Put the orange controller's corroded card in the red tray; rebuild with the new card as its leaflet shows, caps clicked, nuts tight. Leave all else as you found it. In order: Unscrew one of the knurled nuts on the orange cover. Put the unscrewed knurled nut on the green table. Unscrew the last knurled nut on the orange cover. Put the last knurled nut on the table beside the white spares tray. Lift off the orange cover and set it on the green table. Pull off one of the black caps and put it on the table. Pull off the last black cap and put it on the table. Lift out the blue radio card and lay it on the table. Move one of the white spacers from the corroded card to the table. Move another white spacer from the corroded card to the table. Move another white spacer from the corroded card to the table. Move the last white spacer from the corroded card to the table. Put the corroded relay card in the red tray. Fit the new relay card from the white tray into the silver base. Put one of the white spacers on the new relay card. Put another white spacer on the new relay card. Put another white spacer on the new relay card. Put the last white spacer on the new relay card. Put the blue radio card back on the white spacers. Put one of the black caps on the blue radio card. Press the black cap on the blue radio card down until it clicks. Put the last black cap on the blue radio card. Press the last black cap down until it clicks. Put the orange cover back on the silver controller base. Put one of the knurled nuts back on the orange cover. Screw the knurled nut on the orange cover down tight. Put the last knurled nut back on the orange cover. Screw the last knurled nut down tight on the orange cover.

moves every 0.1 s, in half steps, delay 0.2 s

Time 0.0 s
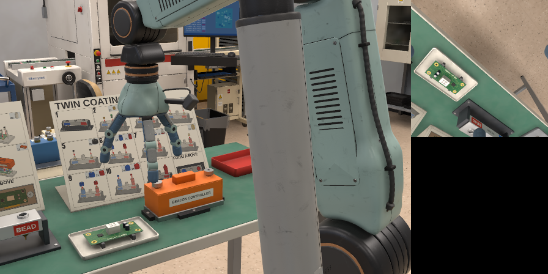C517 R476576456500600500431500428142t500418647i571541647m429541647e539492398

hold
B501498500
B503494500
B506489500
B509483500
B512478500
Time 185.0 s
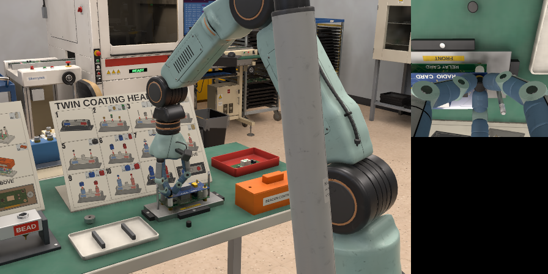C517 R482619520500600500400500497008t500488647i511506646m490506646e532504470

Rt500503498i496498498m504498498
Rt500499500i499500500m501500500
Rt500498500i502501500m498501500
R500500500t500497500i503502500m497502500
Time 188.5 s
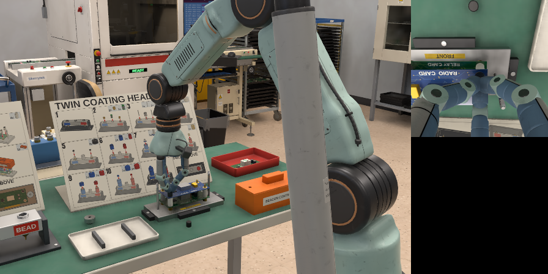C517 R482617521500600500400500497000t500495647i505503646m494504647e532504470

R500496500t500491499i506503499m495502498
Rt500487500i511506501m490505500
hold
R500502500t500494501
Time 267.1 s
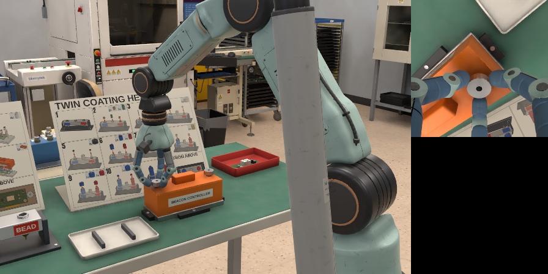C517 R474613521500600500411500546027t500479646i518511646m480511646e529506471

R500500500500380500500t500498501i502501501m499500501
R500500500500380500500
R500500500500382500500
R500500500500382500500
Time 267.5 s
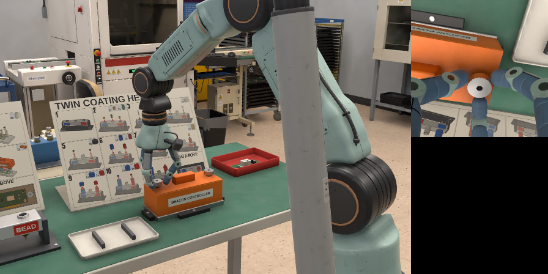C517 R474613521500600500409500459030t500477646i520512646m480512647e529506471

R500500500500380500500
R500500500500382500500
R500500500500382500500
R500500500500380500500
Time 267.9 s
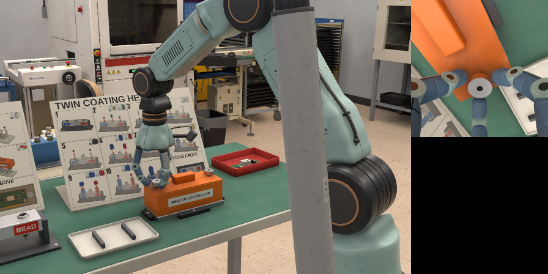C517 R474613521500600500475500403031t500476647i521512647m479512647e529506471

R500500500500390500500
R500500500500432500500
R500500500500474500500
hold
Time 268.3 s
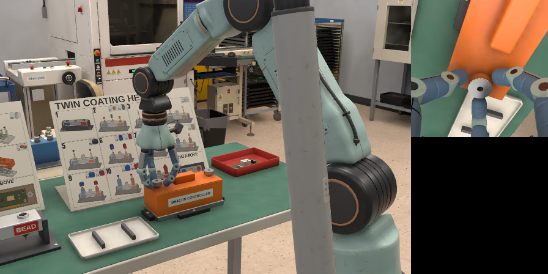C517 R474613521500600500554500416031t500476647i521512647m479512647e529506471

hold
hold
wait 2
R502502500
hold
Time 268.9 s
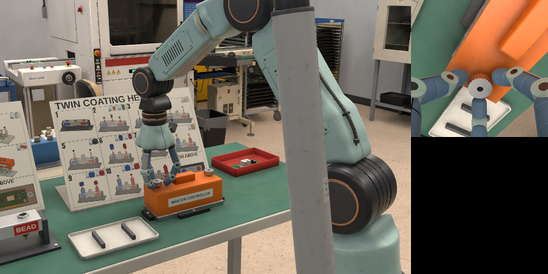C517 R474613521500600500558500419031t500476647i521512647m479512647e529506471

R500500500
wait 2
R498500500500502500500t500505500i496497500m505497500
R498500500500506500500
R500500500500508500500t500505500i496497500m505498500
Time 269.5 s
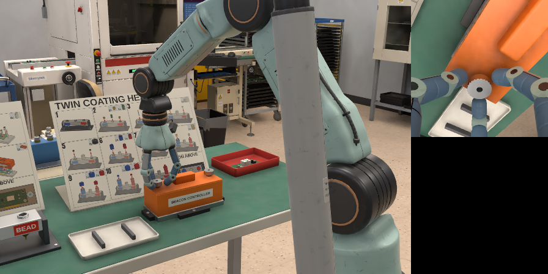C517 R474613521500600500558500419031t500477647i521512647m479511647e529506471

R500500500500518500500t500502499i497499499m504498498
R500500500500558500500t500506497i492496496m509495495
R500500500500596500500t500511495i486493493m514491492
R500500500500616500500t500512494i484492491m515490491
